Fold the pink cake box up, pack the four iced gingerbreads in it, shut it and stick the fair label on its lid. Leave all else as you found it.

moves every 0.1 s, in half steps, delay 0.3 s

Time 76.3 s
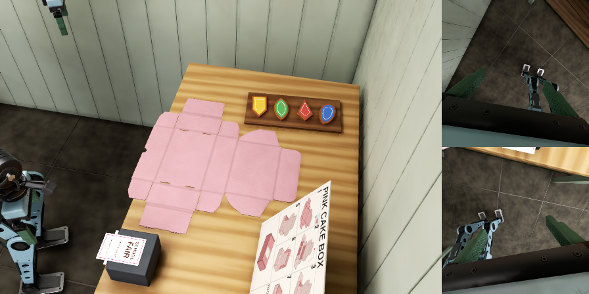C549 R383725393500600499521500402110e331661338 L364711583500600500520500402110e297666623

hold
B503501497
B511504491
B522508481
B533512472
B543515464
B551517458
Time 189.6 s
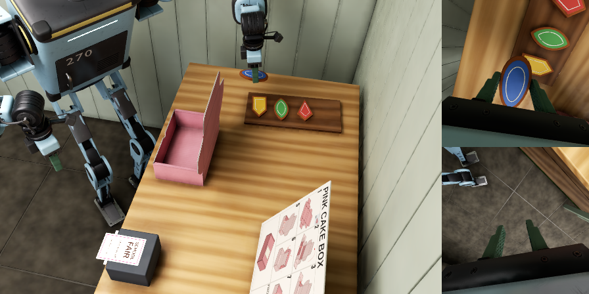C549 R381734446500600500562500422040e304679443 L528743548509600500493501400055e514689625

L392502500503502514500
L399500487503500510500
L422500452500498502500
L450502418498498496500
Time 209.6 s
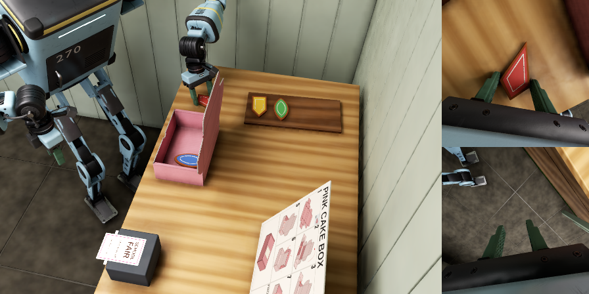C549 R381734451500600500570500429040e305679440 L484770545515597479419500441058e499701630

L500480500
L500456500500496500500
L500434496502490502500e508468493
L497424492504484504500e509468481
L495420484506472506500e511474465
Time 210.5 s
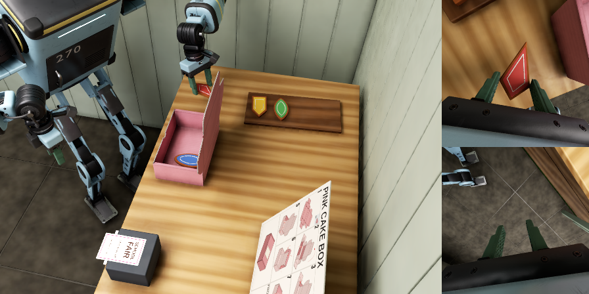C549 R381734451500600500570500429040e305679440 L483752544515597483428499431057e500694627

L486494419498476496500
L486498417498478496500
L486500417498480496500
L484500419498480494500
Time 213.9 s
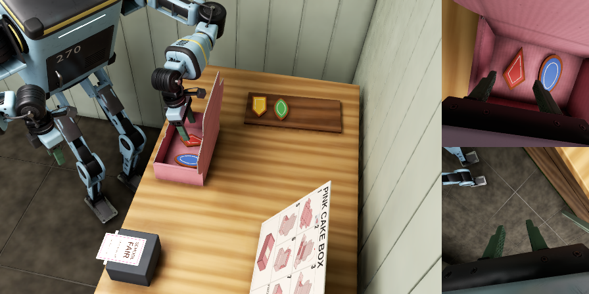C549 R381734451500600500570500429040e305679440 L473756496525597494479500402070e493698570

L526500606505500518500
L526500606503500518500
L526500608505500520500e515496617
L528502606505498520500e504492614
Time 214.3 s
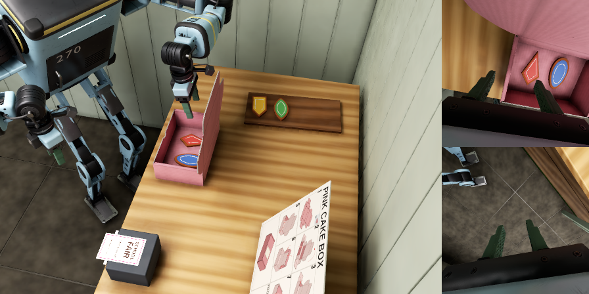C549 R381734451500600500570500429040e305679440 L477743509517598496479500402074e500694585

L537500599505498518500
L551500588505500514500
L574502553502500504500
L600502519500500494500
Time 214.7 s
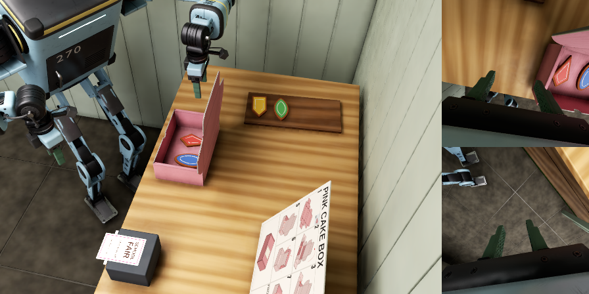C549 R381734451500600500570500429040e305679440 L483742532504600499479500402074e503694610

L612502498497502488500
L612500490497506486500
L603502488495524486500e503492490
L591502487493542488500
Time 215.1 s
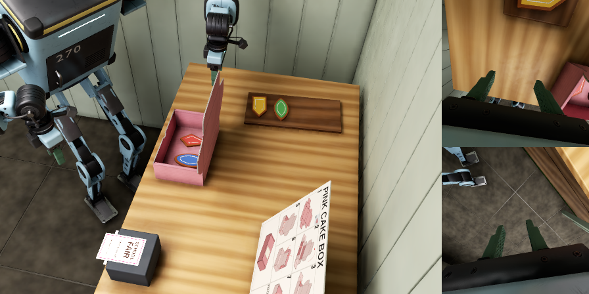C549 R381734451500600500570500429040e305679440 L499743547498600500479500402074e501693625

L577502488491554491500
L563504487491560493500
L557506490493562492500
L555504490493564492500
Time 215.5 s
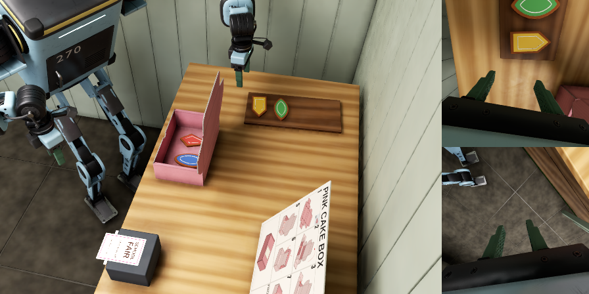C549 R381734451500600500570500429040e305679440 L522743545506600496463498407074e501692624

L555504490491564493500
L555504490492564495500
L554504492492562495500
L553504490492560495500e504496472
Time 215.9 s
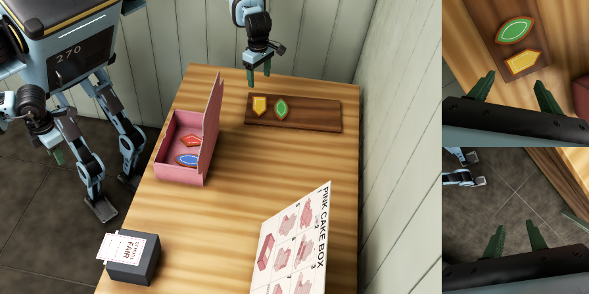C549 R381734451500600500570500429040e305679440 L535744543507599487425496434074e502693622

L548504492494556494500
L541504491494548494500
L531514492496538494500
L523518490498528496500
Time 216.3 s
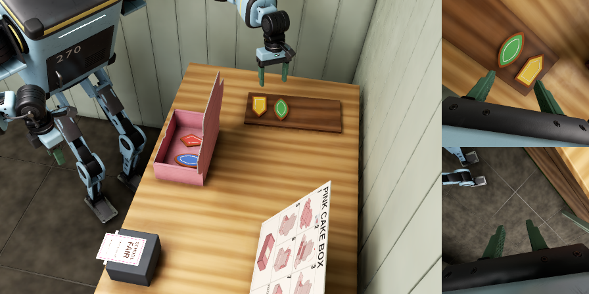C549 R381734451500600500570500429040e305679440 L547745541502598478403496475074e502694617

L514512495498514498500
L504504498500504498500
hold
L500500500500500500500
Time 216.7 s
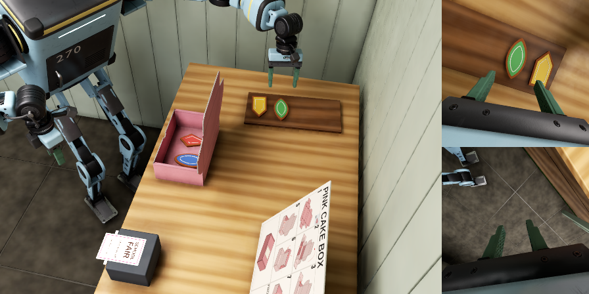C549 R381734451500600500570500429040e305679440 L554747539498597475400499505074e503695610

L500500500
L500502498500500500495
L499516490
L500534478500500500495
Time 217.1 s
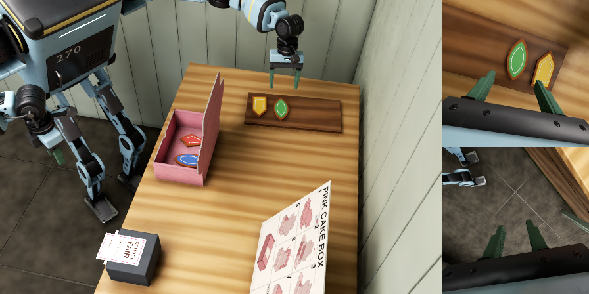C549 R381734451500600500570500429040e305679440 L555748538498597474400500507074e503695609

L502550468
L501558466
L500556472
L499550480
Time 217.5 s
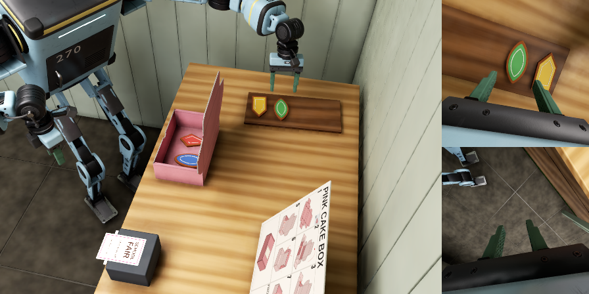C549 R381734451500600500570500429040e305679440 L555751536498597474400500507068e502697606

L499538486
L499526490
L502512494
L500504498
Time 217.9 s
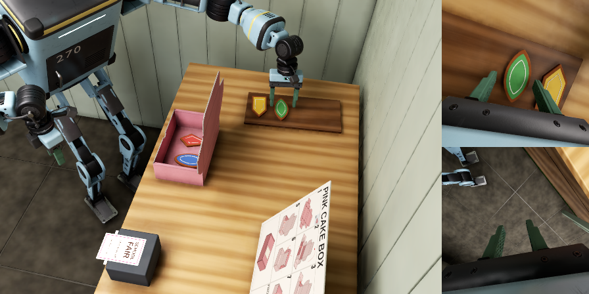C549 R381734451500600500570500429040e305679440 L555763530498597474400500507068e501702598

hold
hold
L500504502500500500495
hold
